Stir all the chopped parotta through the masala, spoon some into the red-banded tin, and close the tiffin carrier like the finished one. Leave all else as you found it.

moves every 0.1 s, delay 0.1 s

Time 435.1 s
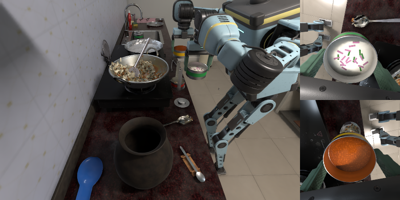C539 R546598491500600500600500504093e553558566 L553593422500600500400500496093e572556350

hold
hold
hold
hold
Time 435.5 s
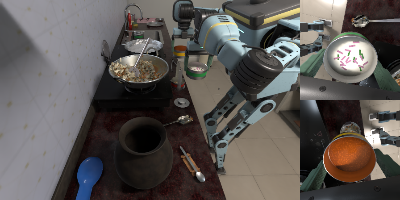C539 R546598491500600500600500504093e553558566 L553593422500600500400500496093e572556350

R500505500
R501512500
R501518500
R501520500
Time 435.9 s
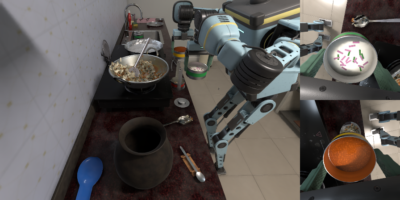C539 R546601491500600500600500504093e553559566 L553593422500600500400500496093e572556350

R501518500
R501513500
R500506500
R500502500
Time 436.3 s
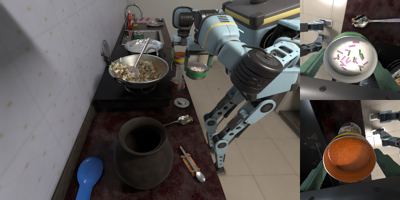C539 R546608491500600500600500504093e553564567 L553593422500600500400500496093e572556350

hold
hold
hold
hold
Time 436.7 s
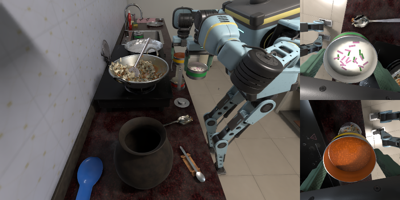C539 R546609491500600500600500504093e554564567 L553593422500600500400500496093e572556350

hold
hold
hold
hold
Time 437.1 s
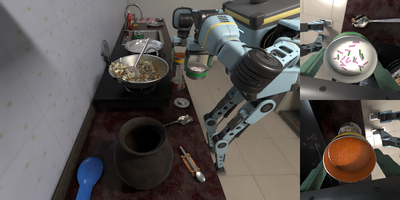C539 R546609491500600500600500504093e553564567 L553593422500600500400500496093e572556350

hold
hold
hold
hold
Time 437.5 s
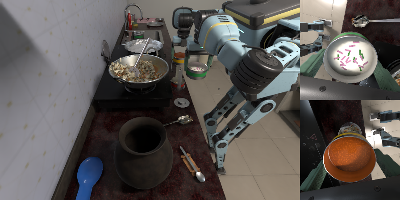C539 R546609491500600500600500504093e553564567 L553593422500600500400500496093e572556350

hold
hold
hold
hold
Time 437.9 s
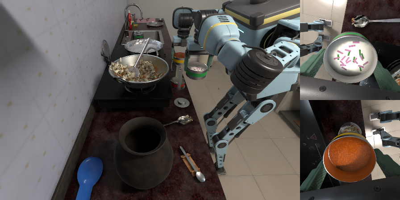C539 R546609491500600500600500504093e553564567 L553593422500600500400500496093e572556350

hold
hold
hold
hold
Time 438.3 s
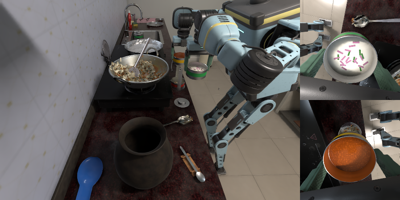C539 R546609491500600500600500504093e553564567 L553593422500600500400500496093e572556350

hold
hold
hold
hold
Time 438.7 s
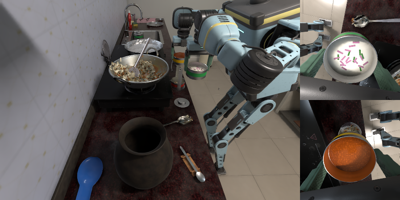C539 R546609491500600500600500504093e553564567 L553593422500600500400500496093e572556350

hold
hold
hold
hold
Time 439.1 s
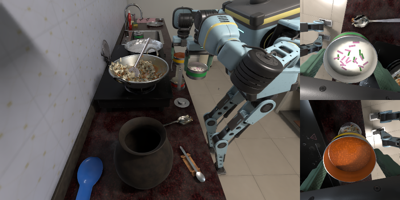C539 R546609491500600500600500504093e553564567 L553593422500600500400500496093e572556350

hold
hold
hold
hold
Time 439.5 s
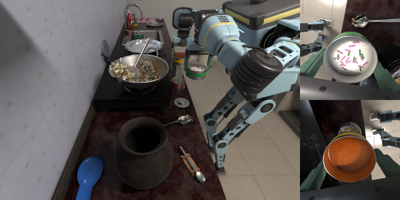C539 R546609491500600500600500504093e553564567 L553593422500600500400500496093e572556350

hold
hold
hold
hold
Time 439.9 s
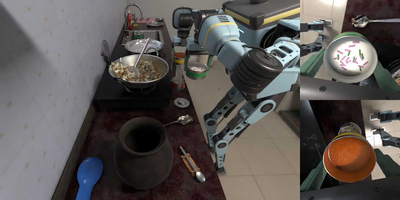C539 R546609491500600500600500504093e553564567 L553593422500600500400500496093e572556350

hold
hold
hold
hold
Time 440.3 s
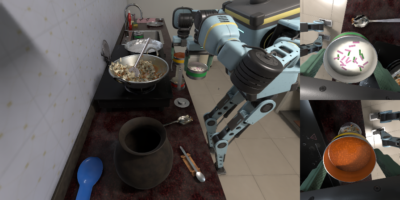C539 R546609491500600500600500504093e553564567 L553593422500600500400500496093e572556350

hold
hold
hold
hold
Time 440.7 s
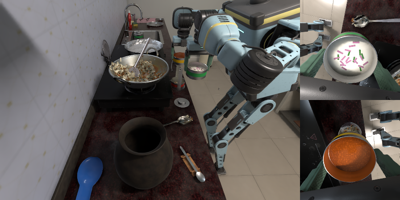C539 R546609491500600500600500504093e553564567 L553593422500600500400500496093e572556350

hold
hold
hold
hold
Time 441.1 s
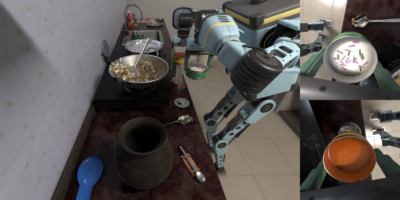C539 R546609491500600500600500504093e553564567 L553593422500600500400500496093e572556350

hold
hold
hold
R500506501
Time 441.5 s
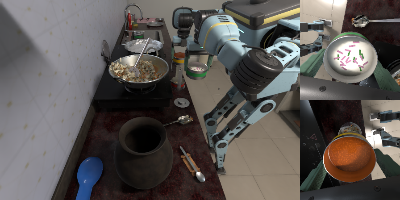C539 R546609491500600500600500504093e553564567 L553593422500600500400500496093e572556350

R501512502
R501516502500501500500
R500518501
R500524500
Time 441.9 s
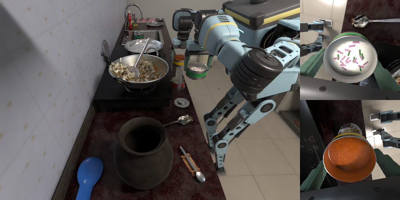C539 R546614492500600500600500503093e554567568 L553593422500600500400500496093e572556350

R500531500
R500536500
R500537500
R500534500
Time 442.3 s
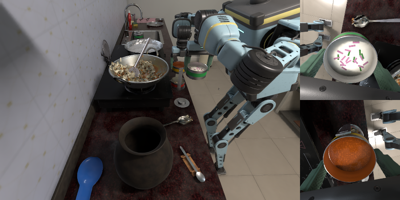C539 R546627492500600500600500503093e555574568 L553593422500600500400500496093e572556350

R500528500
R501519500
R500512500
R500510500e501501500
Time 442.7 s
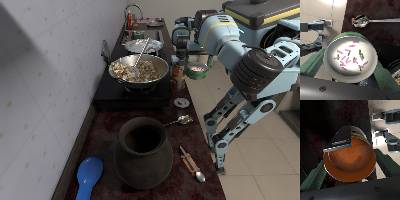C539 R546640492500600500600500503093e557581568 L553593422500600500400500496093e572556350

R500509500e500501500
R500504500
hold
R500499500
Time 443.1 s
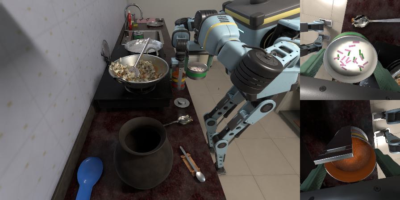C539 R546644492500600500600500503093e557582567 L553593422500600500400500496093e572556350

hold
hold
hold
hold
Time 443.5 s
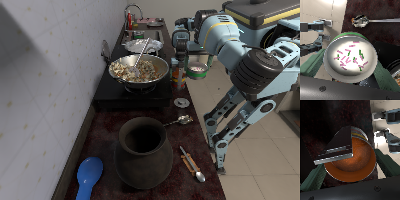C539 R546643492500600500600500503093e557582567 L553593422500600500400500496093e572556350

hold
hold
hold
R500501500
